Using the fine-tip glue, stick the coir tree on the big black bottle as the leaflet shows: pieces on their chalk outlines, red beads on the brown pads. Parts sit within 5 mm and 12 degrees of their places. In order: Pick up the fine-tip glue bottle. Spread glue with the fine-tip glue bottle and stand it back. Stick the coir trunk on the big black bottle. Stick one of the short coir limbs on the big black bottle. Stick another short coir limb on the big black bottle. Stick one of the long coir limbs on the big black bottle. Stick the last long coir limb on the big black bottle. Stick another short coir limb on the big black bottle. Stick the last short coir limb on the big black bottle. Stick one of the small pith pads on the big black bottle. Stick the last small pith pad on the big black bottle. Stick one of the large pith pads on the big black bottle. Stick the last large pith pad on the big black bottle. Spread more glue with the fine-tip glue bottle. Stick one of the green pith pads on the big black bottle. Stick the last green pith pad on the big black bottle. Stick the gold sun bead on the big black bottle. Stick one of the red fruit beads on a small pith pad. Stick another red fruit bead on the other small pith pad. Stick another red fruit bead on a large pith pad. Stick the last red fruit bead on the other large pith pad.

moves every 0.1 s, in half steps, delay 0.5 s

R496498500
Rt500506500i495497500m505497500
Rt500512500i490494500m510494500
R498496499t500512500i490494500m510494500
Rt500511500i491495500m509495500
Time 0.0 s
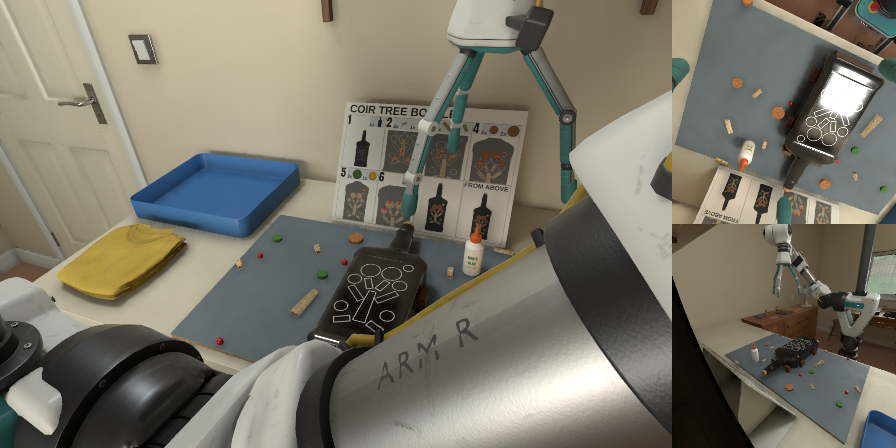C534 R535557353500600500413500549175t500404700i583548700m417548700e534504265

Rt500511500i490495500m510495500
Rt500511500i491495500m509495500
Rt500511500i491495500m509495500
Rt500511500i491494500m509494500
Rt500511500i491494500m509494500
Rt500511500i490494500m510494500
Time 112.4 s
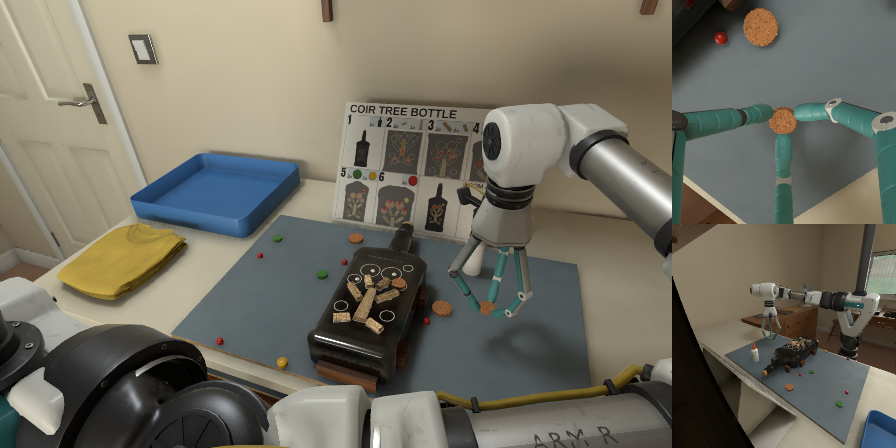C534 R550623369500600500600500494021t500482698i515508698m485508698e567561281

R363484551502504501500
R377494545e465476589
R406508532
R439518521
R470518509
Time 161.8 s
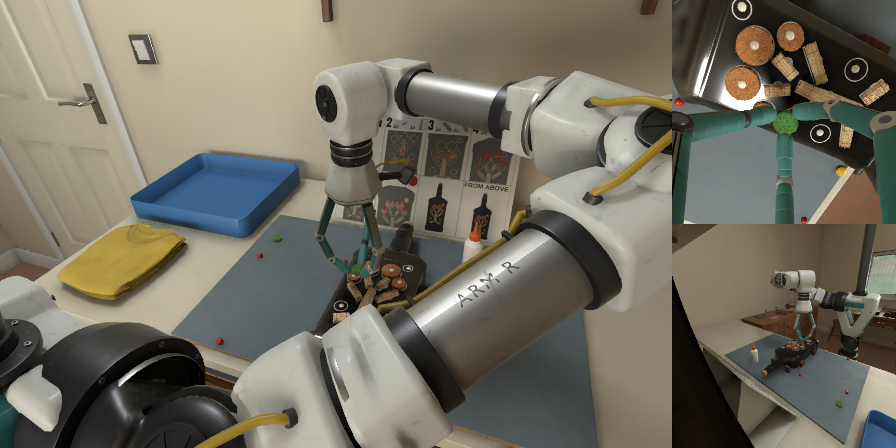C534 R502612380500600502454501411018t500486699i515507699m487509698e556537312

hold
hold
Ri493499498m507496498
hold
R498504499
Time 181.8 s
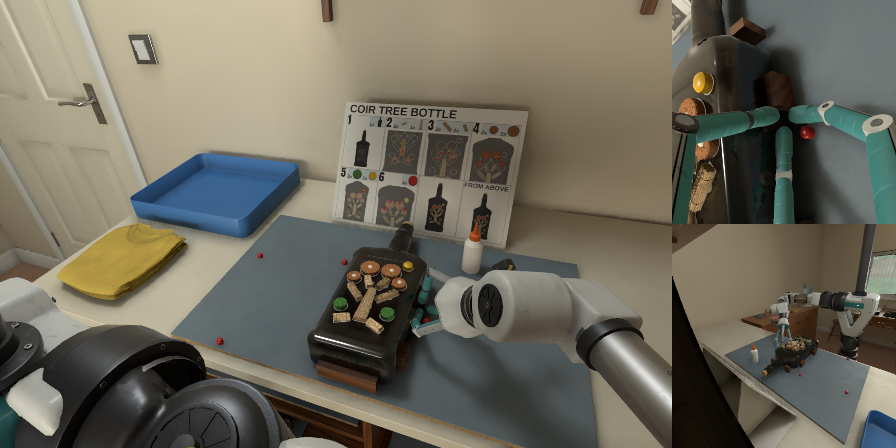C534 R529636379481569569518572433010t500488699i510505699m490506700e558576242

R507498481
R508498479
R510498478
R508496479
R505486484
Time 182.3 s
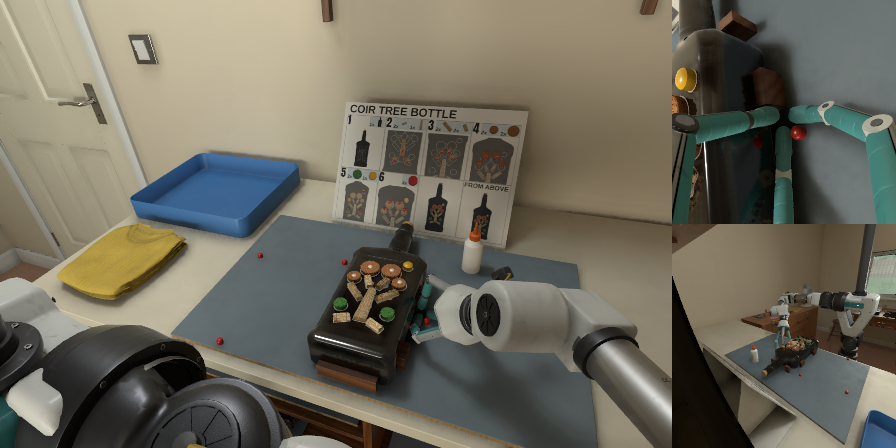C534 R529639379481569569518572433010t500488699i510505699m490505700e558577241

R500474493497500498500
R497468501482502495500
R494466506464504494500t500497500i502502500m497502500
R495466511440508490500t500494500i505503500m495503500e559446628
R494464513421512486500t500495500
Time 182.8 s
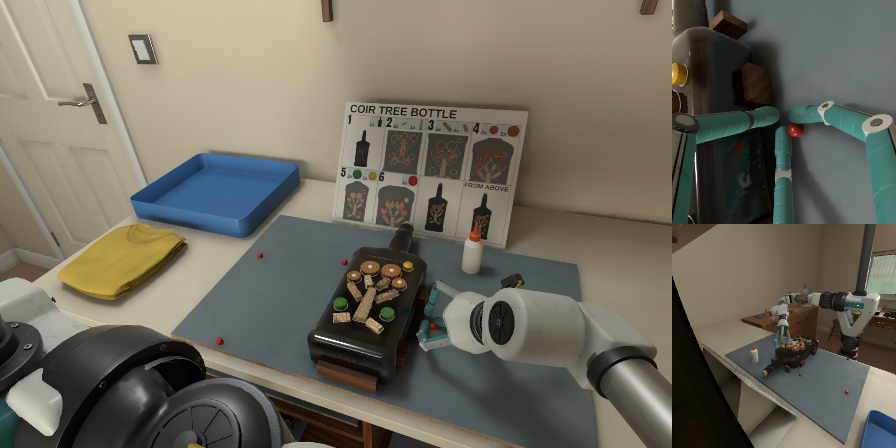C534 R531639375481569569518572433010t500488699i510505699m490505700e556577237

R494462513413514480500
R494464510414514478500i501501500
R494468506429512481500
R494474501448510486500
R497484498469506492500
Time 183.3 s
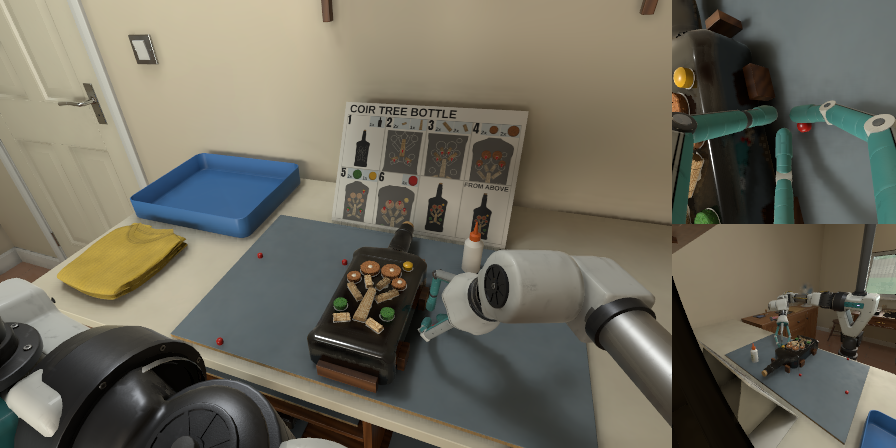C534 R532634373484581557519559421016t500485700i512507699m488507700e560574245

R498492496486504496500
Re495474508
hold
Re496478500
Re496482500
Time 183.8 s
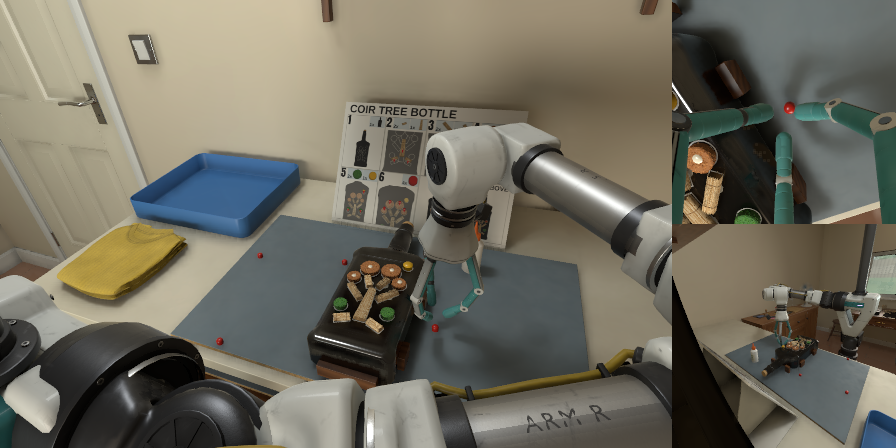C534 R532629372499600504514504401022t500483700i515509699m485509700e566556288

Re498484499
Re498484499
Re498484499
R497508501
R499528502
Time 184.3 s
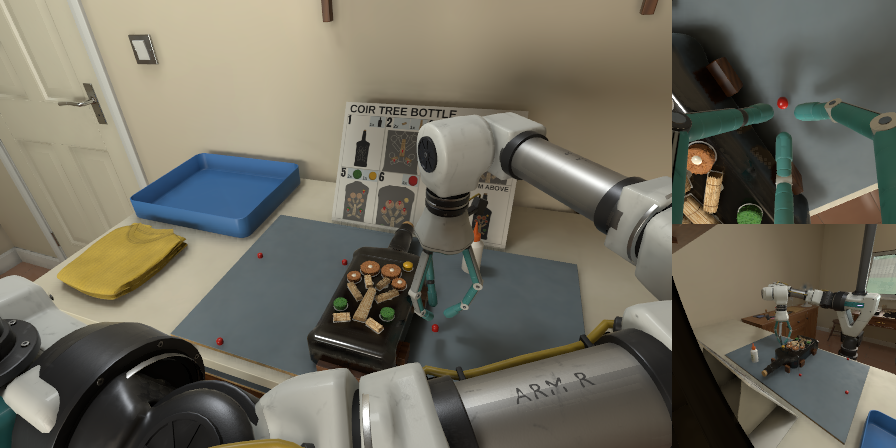C534 R532628371500600500513500401022t500483700i515509699m485509700e566555289

R499544502
R499548502
R499542502
R497532501
R498520499
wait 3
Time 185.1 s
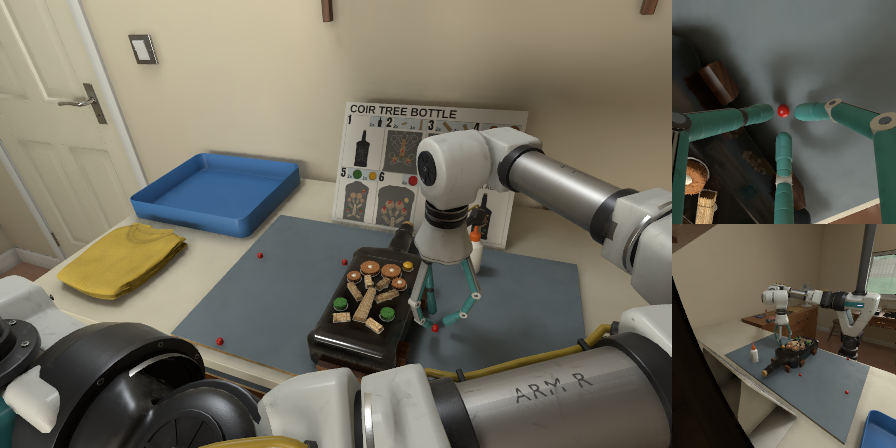C534 R533635372500600500513500401022t500483700i515509699m485509700e566557290

Rt500505500i496498500m505497500
hold
Rt500505500i496498500
Rt500505500i496497500m505497500
Rt500505500i496497500
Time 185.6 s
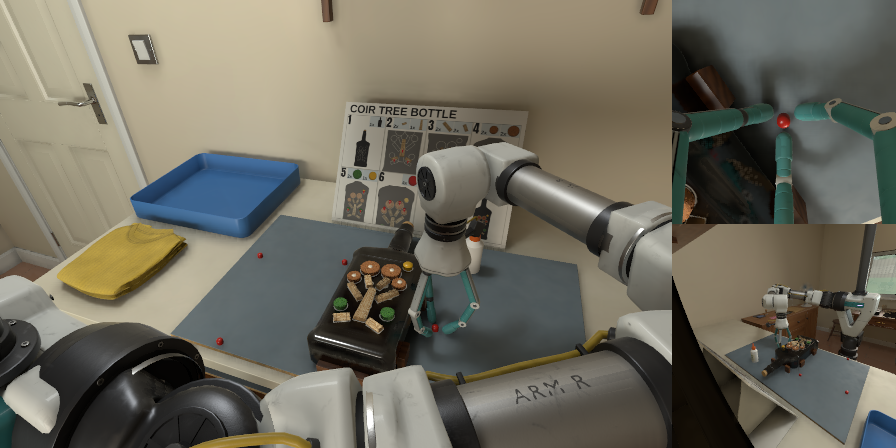C534 R533639372500600500513500401022t500483700i515509699m485508700e566559290

Rt500501500i499499500m501499500
Rt500504498i494496497m506496497
Rt500506497i492496496m508496496
Ri493496497
hold
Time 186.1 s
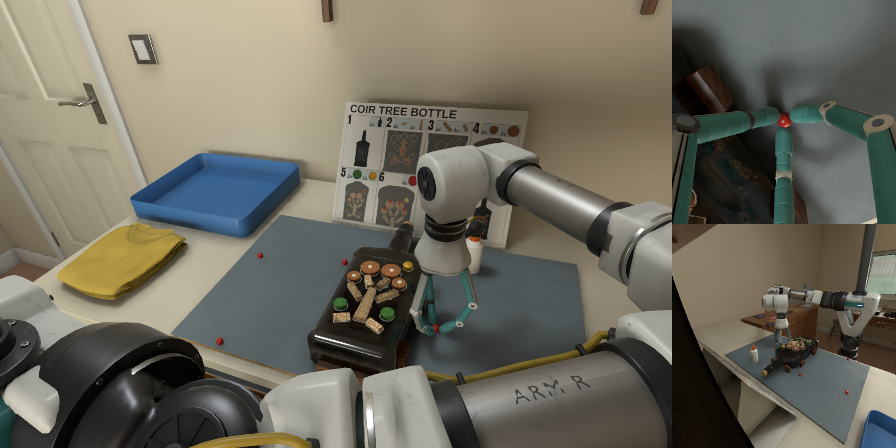C534 R533639372500600500513500401010t500489700i511506700m491505700e566559290

hold
R496482500
R496462500
R493424503
R487392506e492458505
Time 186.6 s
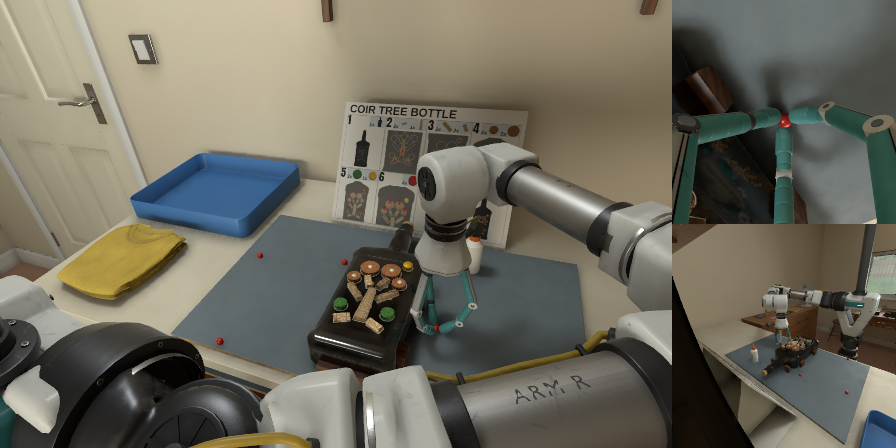C534 R533639372500600500513500401008t500490699i510506699m491505699e566559290

R472366518
R453362529
R434390544
R424430549
R436480540
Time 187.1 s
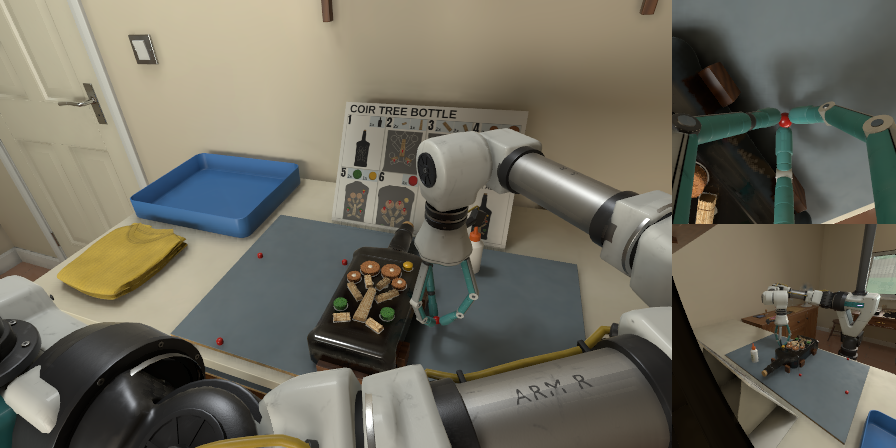C534 R532632372500600500513500401008t500490699i510506699m491505699e566557290

R457514527e491496537
R478524512e499504513
hold
hold
R497498498
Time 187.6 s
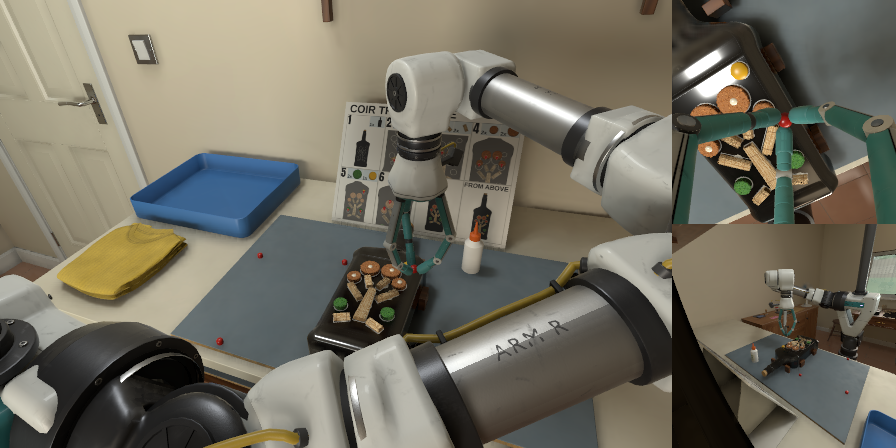C534 R520609381500600500513500401008t500490699i510506699m491505699e561545302

hold
hold
R498510499
R498522499
R498530499
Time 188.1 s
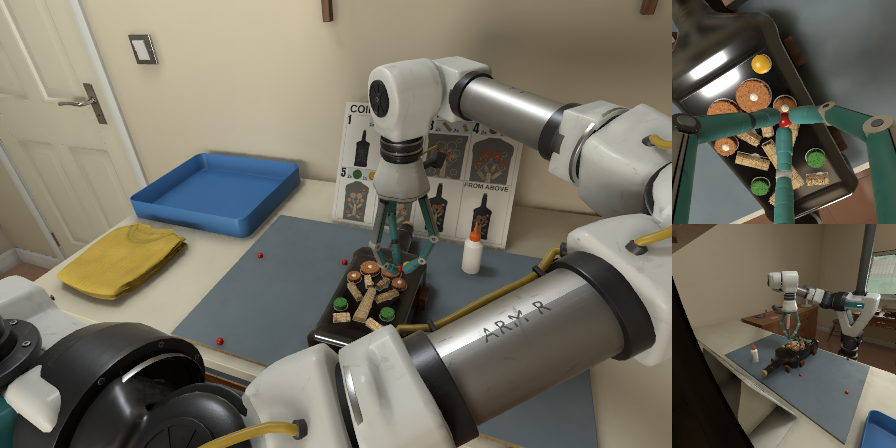C534 R518612382500600500513500401008t500490699i510506699m491505699e561545305

R497526501
R496520500
R496514500
hold
R498502499t500503499i495497498m505497498
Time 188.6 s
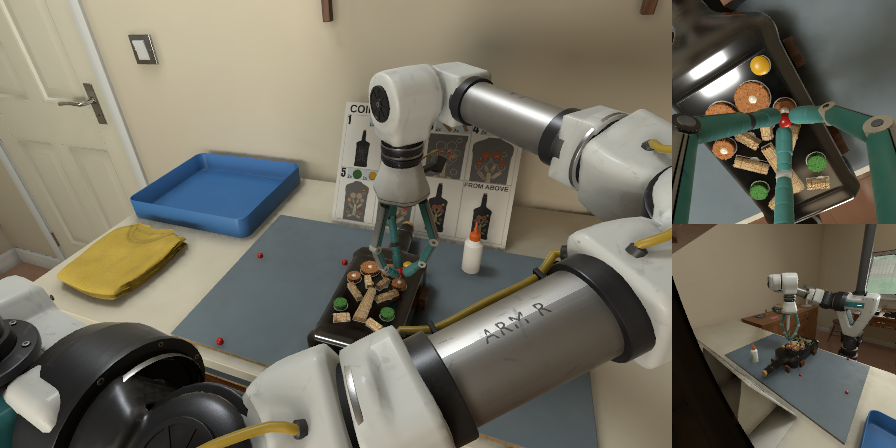C534 R518616382500600500513500401008t500490699i510506699m491505699e561546305

R498498499t500501500i498499500m502499500
Rt500499500i501500500m499500500
Rt500499500i501501500m499501500
Rt500498500i502501500m498501500
Rt500498500i502501500m498502500
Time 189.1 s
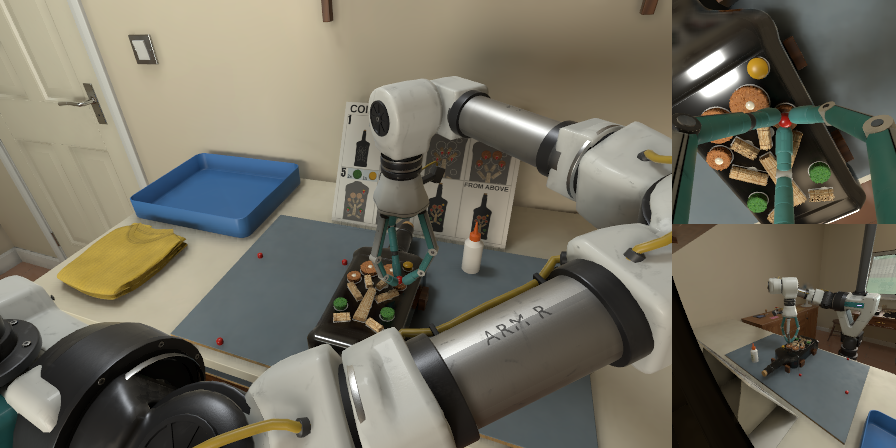C534 R518619382500600500513500401008t500490699i510506699m491505699e561547305

Rt500497500i503502500m497502500
Ri501501500m496503500
hold
R496486500
R494466501500498500500t500499500i501500500
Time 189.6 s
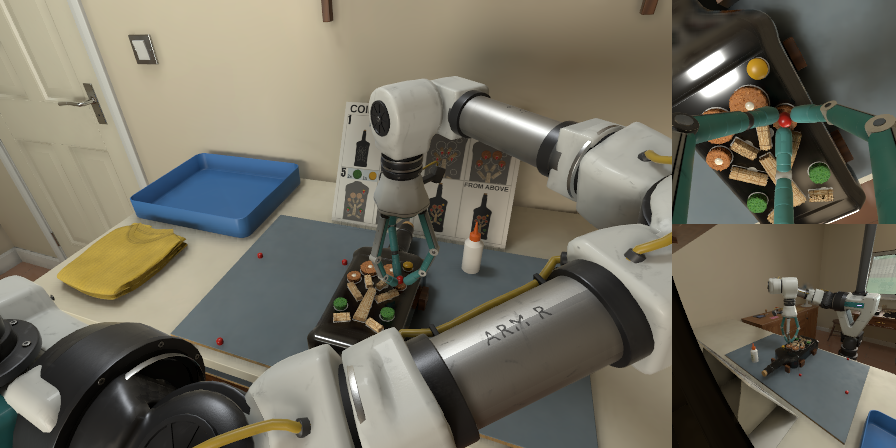C534 R518619382500600500513500401013t500487699i512507699m490506699e561547305

R483450523500492500500
R463444555500482500500t500499500m500499500e472468558
R442456591498470499500t500498500i501500500m499500500
R425476618498460499500
R417504630500454500500
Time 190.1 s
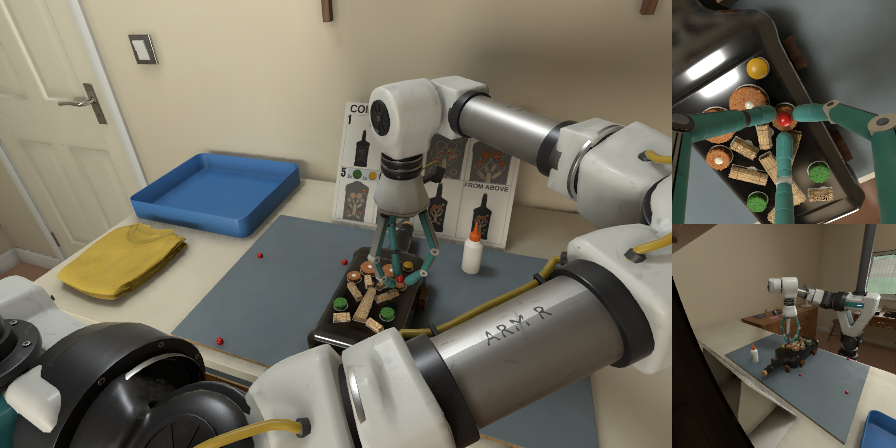C534 R518617382500600500513500401019t500485699i513508699m486509699e561547305

R415528633502450501500
R421552620503452499500
R434576600503458499500e444540599
R452584571503468499500e461542568
R473576542503480499500
